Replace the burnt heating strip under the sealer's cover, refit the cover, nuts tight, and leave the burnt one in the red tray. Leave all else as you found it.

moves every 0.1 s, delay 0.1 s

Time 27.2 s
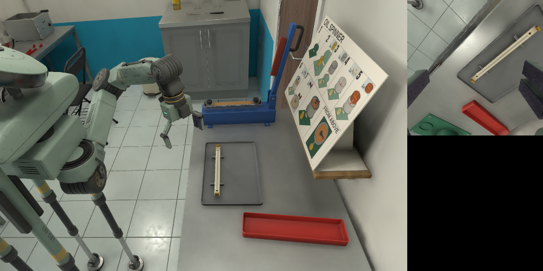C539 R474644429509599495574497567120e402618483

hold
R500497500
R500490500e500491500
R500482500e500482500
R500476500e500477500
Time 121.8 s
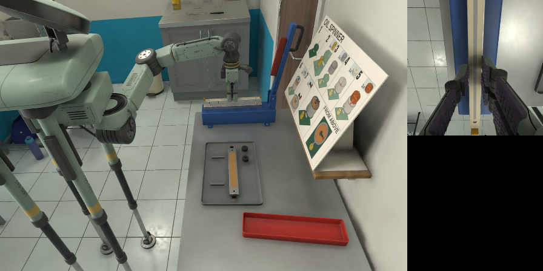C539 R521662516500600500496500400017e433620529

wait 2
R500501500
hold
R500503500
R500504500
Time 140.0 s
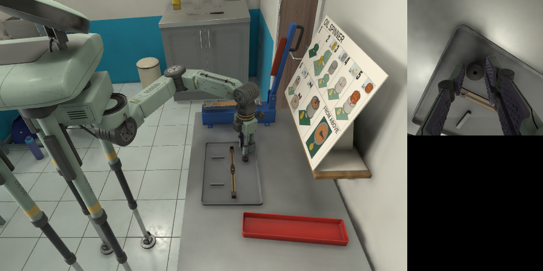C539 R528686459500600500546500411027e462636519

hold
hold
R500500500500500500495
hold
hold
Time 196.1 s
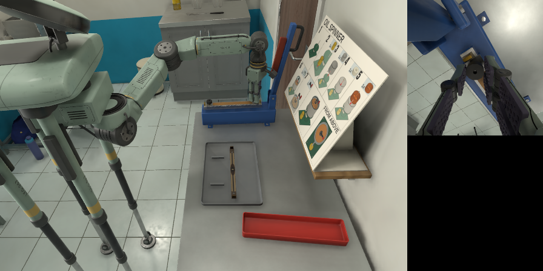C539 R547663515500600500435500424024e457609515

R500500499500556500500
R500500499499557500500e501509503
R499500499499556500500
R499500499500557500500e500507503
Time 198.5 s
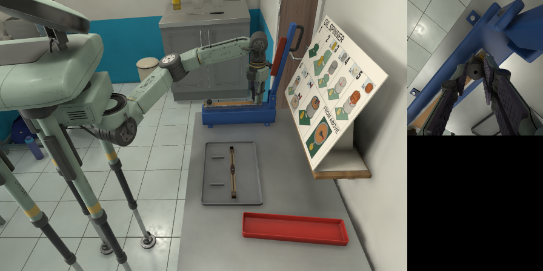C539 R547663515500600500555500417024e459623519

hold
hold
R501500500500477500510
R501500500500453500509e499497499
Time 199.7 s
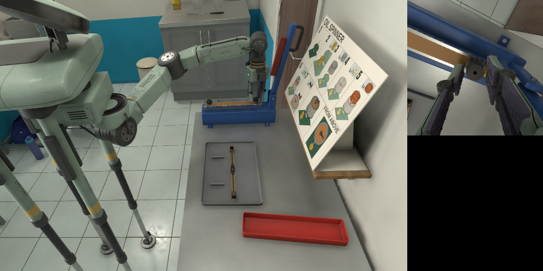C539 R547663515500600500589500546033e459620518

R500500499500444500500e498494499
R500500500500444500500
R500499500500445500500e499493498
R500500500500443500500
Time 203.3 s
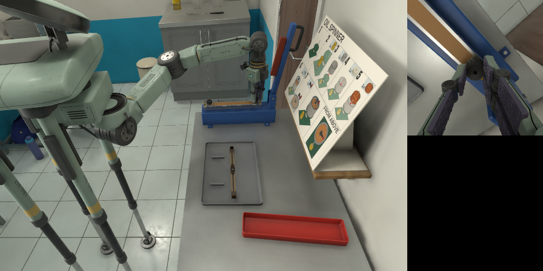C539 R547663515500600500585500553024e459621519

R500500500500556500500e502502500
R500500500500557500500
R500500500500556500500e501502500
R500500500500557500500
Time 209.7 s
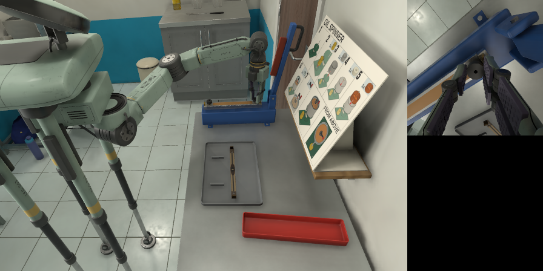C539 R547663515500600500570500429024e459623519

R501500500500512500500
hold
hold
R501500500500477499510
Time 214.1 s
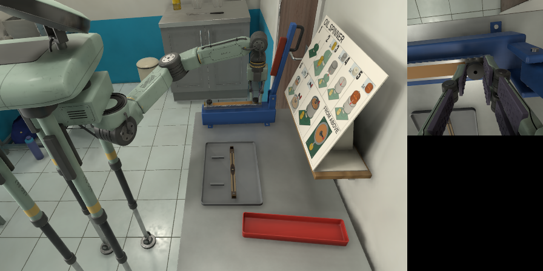C539 R547663515500600500599500488023e459622519

hold
R500500499500511500500
R500500499500523500500e499500500
R500500499500527500500
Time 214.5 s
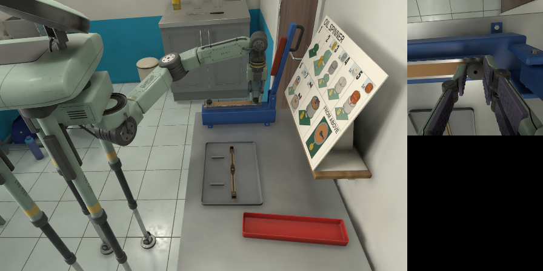C539 R547663515500600500599500484023e459623519

R500500499500525500500
R500500499499523500500
R500500498499520500500e499500500
R499500498500513500500
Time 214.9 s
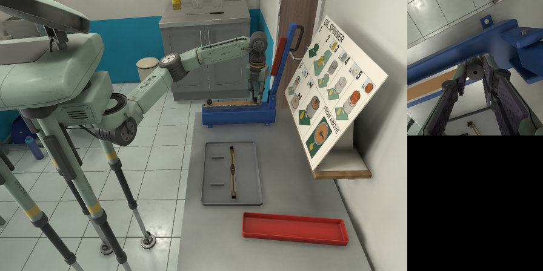C539 R547663515500600500586500448023e459623519

hold
hold
R500500500500500500500
hold
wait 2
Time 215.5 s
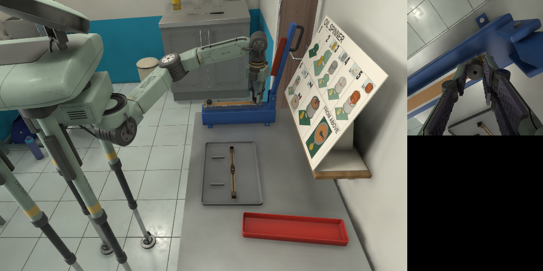C539 R547663515501600501582500443023e459623519

R500500500500500500513
hold
hold
hold
R500499500
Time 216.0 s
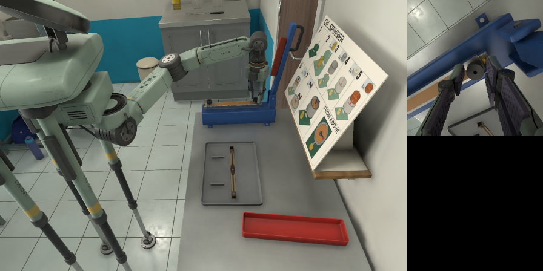C539 R547663515501600501582500443035e459623519

R499493499499501500500
R498486498499502501500
R490479497
R479476495500500500493e481483506
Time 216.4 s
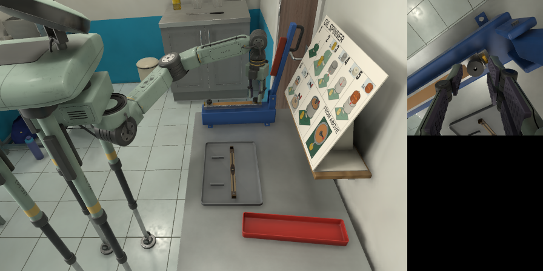C539 R547660515500600500581500442036e459622518

R469483488501499498500e467485513
R464495481501498497500e461494516
R471503474502496493500e463500515
R482505470504494487500e465502513
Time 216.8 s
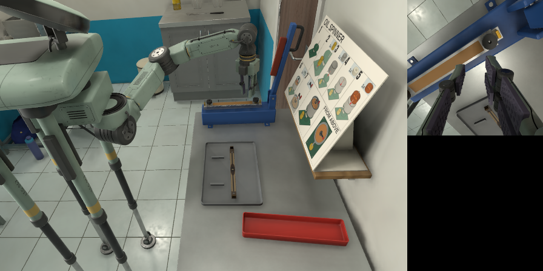C539 R535653510503600501582498442029e447617523

R489505465505493484500e471503510
R492507462505492484500e479502506
R492510457502491487500e488501503
R491512454499490491500e498499500
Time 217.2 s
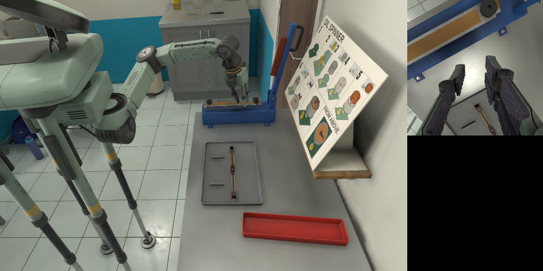C539 R528655496524597510585484450029e435617528

R491513452495489495500e507499498
R490515451492488498500e513501497
R490517450491487499500e518503496
R490519450491487500500e522503494
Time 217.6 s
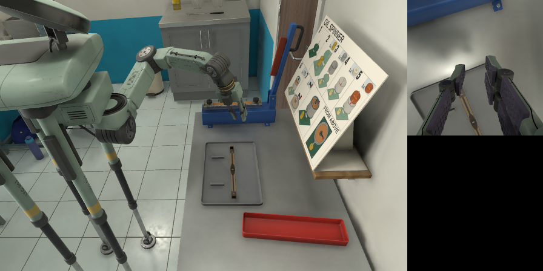C539 R524661476531595509590474466029e436617527

R490519453493489506500e529499490
R489520453494491513500e539497484
R490520456495492516500e542498481
R491520461495492516500e539503481
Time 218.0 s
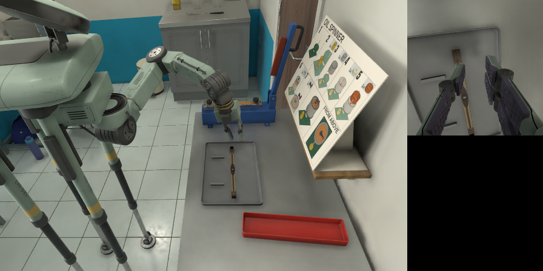C539 R519669455522598504597479484029e449617522

R492521469496493514500e532507484
R494522478497495510500e523511489
R497521487498498505500e513511495
R499518494e505508499
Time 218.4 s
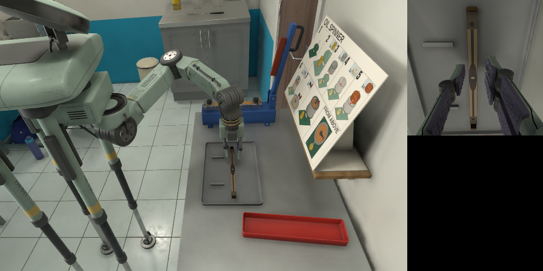C539 R515679441501600501600499495029e463619515

R500512499
hold
R500500500
hold
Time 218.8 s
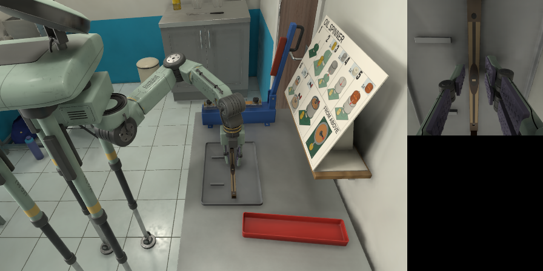C539 R515684440500600500600500495029e464621515

hold
R499502501
R498505501
R499507501
R500507501
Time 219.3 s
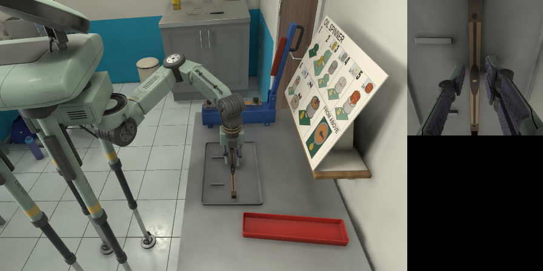C539 R514685440500600500600500495029e464622515

R500507500
R500507500
hold
R500502500
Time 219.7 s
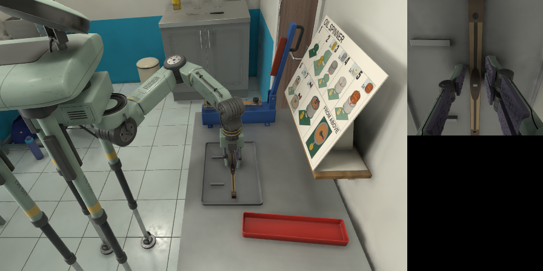C539 R514688440500600500600500495029e464623515

hold
hold
R500501500500500500485
hold
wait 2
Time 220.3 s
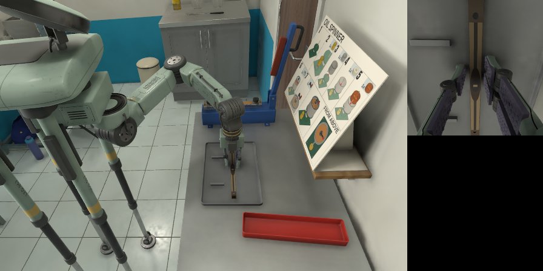C539 R514688440500600500600500495024e464624515

hold
hold
R500500500500500500495
hold
hold
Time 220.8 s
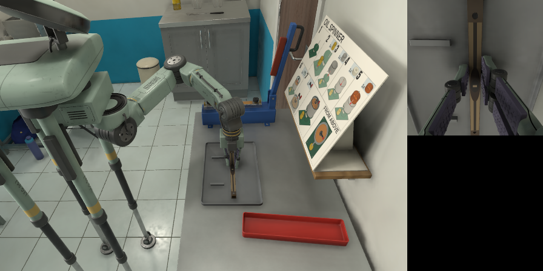C539 R514688440500600500600500495018e464624515

R500492500
R501482499
R503474495499498499500e500486496
R505472490498496497500e500483495
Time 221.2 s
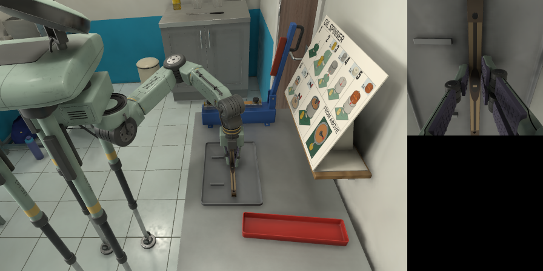C539 R514684440500600500600500495017e464622515

R508478482497491493500e503488494
R511487476496487490500e505492494
R512493473495486489500e507493492
R513493472495485488500
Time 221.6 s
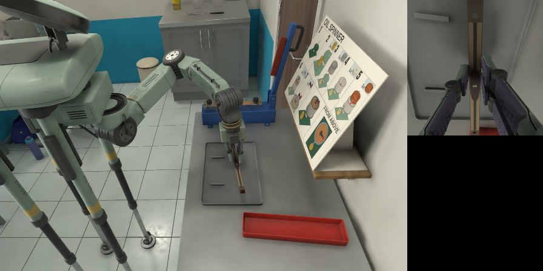C539 R517675433509599497599491508017e465617513

R514494471495485488500
R514494469495485489500
R513496470494485492500e515492483
R512496472493484496500e515493483
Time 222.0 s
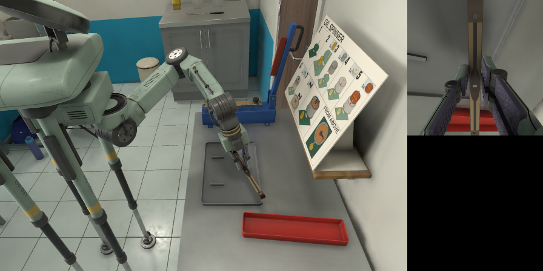C539 R523673420527596493592476530017e470613507

R512497474492483499500e516497482
R512498473491482501500e517499481
R511498474492482502500
R511498473492483501500
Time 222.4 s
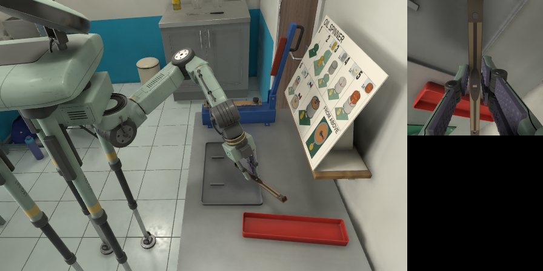C539 R528671407531595490579480558017e479611496

R511499473492483501500
R512500473492482501500
R512500474491482501500e513499480
R511500474492483502500
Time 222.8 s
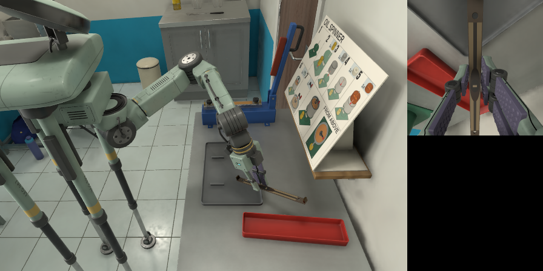C539 R533671396532594488563489576017e484612489

R510500473496484506500
R511501471501485510500
R512502471503486512500
R511503472503486513500
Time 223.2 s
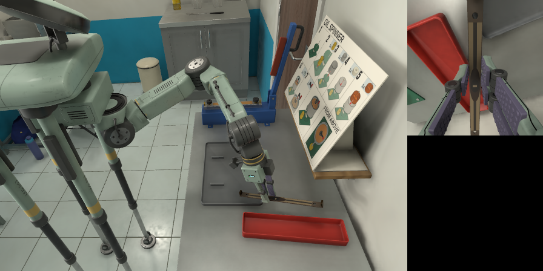C539 R537671384526596490543498590017e491612476

R510503473502486512500e515505454
R510504474502487512500e511505456
R509507478502488510500
R507511483502490508500
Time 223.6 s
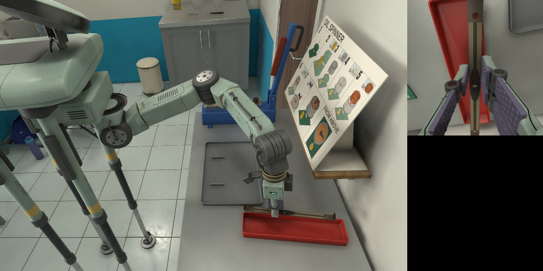C539 R541672372508600498524500597017e498615455

R504514490501495505500
R502515495
R501510499
R500504500
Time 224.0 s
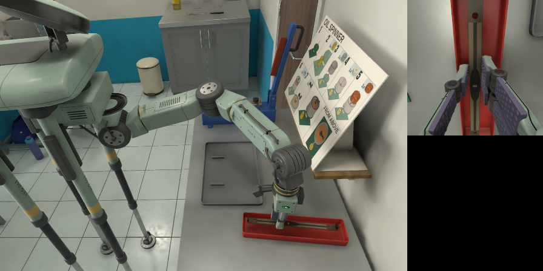C539 R543678367499600500515500599017e500619446

hold
hold
R507501501500499500500
R513502501
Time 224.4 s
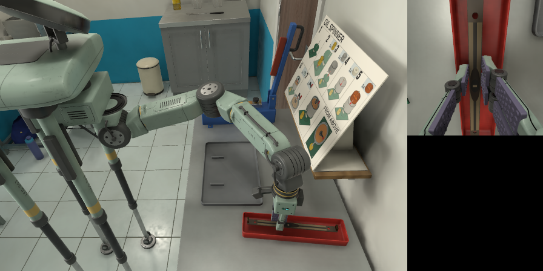C539 R544679367500600500515500599017e500620446

R518503501
R518504501500500499500
R514510502
R508515501e501505498
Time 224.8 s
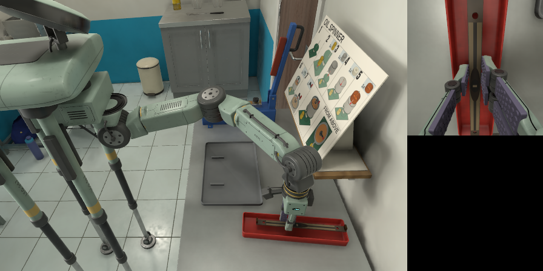C539 R551681368500600500514500599017e500622443

R503517500e501505499
R500514500500500500510e501505500
R499509500500499500508
hold
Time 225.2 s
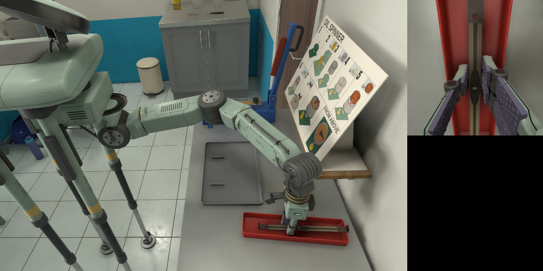C539 R552687368500600500514500599021e501625442

hold
hold
hold
R501492500
R500481500500500500540
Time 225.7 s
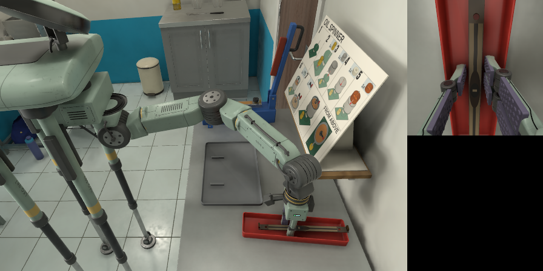C539 R552687368500600500513500599026e501625443

R497468501499500500540
R492461503499500498540e495478509
R483458509497500495539e492472526
R473458514496500492500
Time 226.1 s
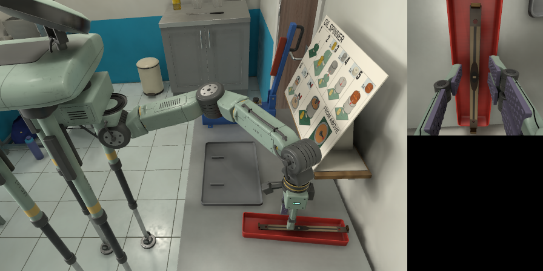C539 R550673369503600499513501599043e500619444

R468460517495500491500e488483545
R468461517495500491500e488489542
R468461517495500491500e489497539
R468461517495500492500
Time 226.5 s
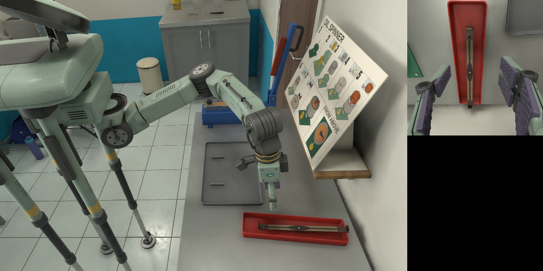C539 R537656376517598491514506599070e495610463

R470464516496500492500
R473468514497500493500e488494524
R480476510497501495500e496506515
R488484506498500497500e498506509
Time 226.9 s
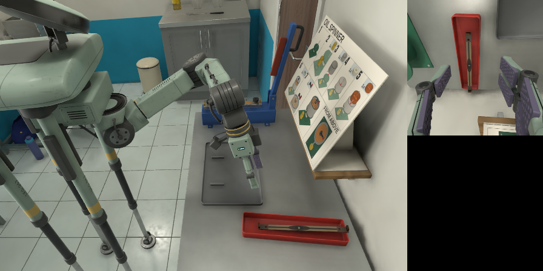C539 R524641383528595485515511598070e489607476

R494493503
R498498500500500500500
R500500500
hold
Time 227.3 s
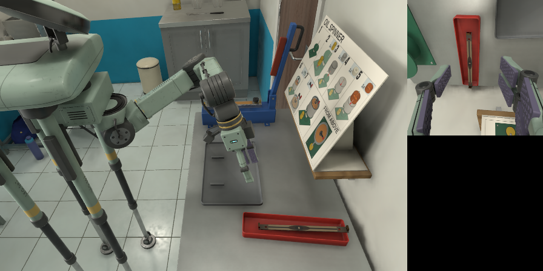C539 R522638384530594484515512598070e489609479

R501501500500500501460
R505505497501500501460
R510512494502500502460
R518521490502501504463
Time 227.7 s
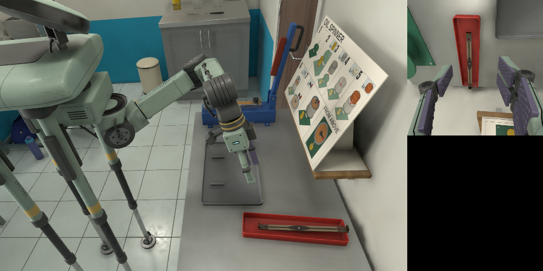C539 R523640383529594485515511598061e489609478

R525527487503500505500
R529532485504500506500
R531535483505500506500e515513468
R532537483505500506500e514513465
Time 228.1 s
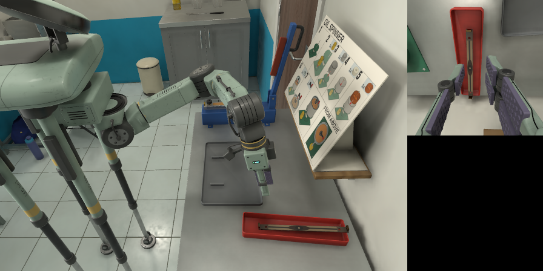C539 R534652377521597490515507599028e495614469

R532537483505500506500e513516463
R530536484504500506500e511518464
R526534486503501505500e509518467
R520531491502500503500e505515478
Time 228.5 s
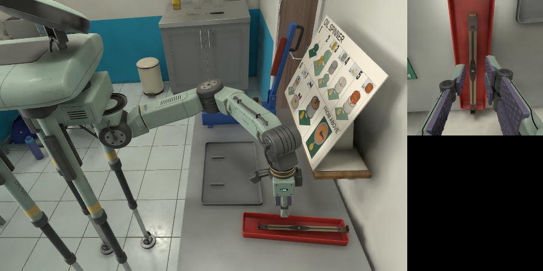C539 R547667370511599497515501599028e500621453

R514527495
R509523498
R506517499
R503509500
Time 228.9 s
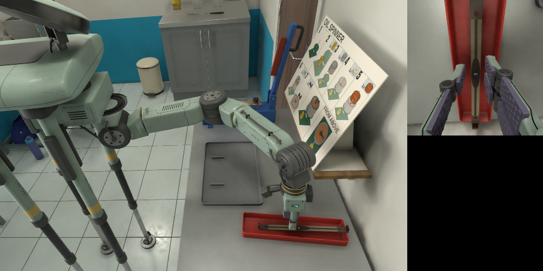C539 R552678368509600498515500599028e501627446

hold
R500500500
R500500500
hold
R500503500
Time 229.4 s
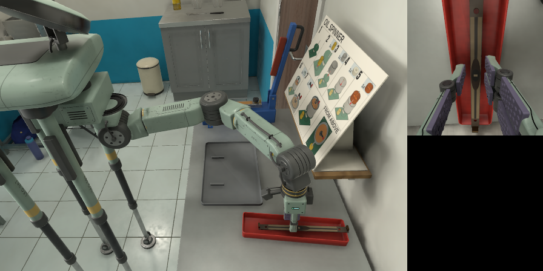C539 R553680367509600498515500599028e501629446

R500507501
R500510501
R500511500
R500510500
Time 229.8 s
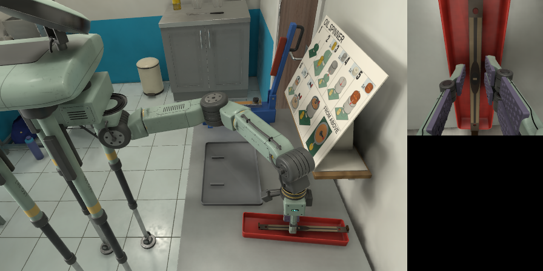C539 R553683368509600498515500599028e502630447

R500509500
R500505500
hold
hold
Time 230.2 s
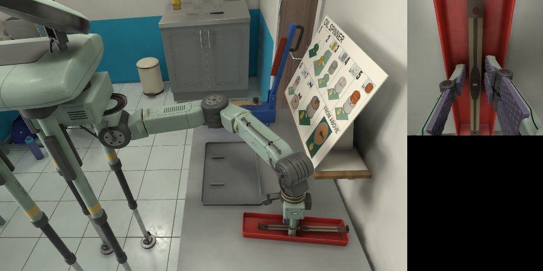C539 R553686368509600498515500599028e502632447

R500500500500500500485
hold
hold
hold
hold
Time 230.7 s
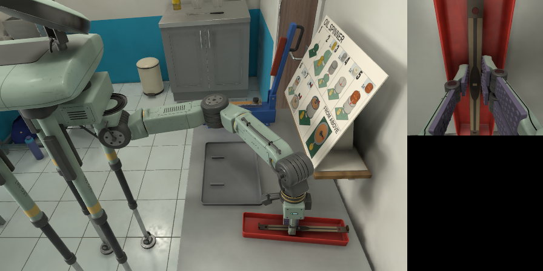C539 R553686368509600498515500599018e502632447

hold
R500499500500500500494
hold
hold
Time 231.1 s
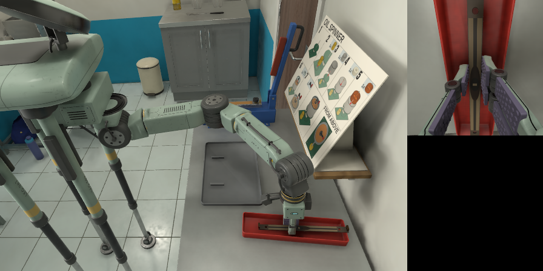C539 R553686368509600498515500599017e502632447

R500500500
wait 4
R496497500
R492494501
R488495501e499493507
R486500501
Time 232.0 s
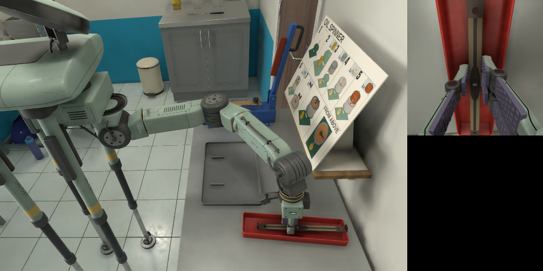C539 R551685368510600498514500599017e502631448

R489504500501500503500
R493507500501500507500
R497507500500500507500
R499506500500500505510
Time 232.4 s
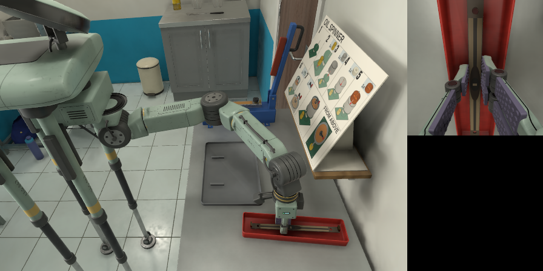C539 R547686368505600499515500599017e502631448

R499503500500500503509
hold
hold
hold
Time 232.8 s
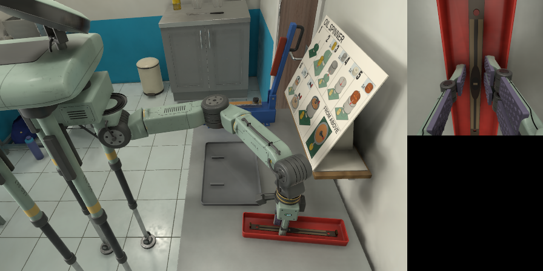C539 R546688368500600499515501599026e502633447

hold
R501492500
R500481500500500500540
R497469502500500499540
R493461504500499498540e496478507
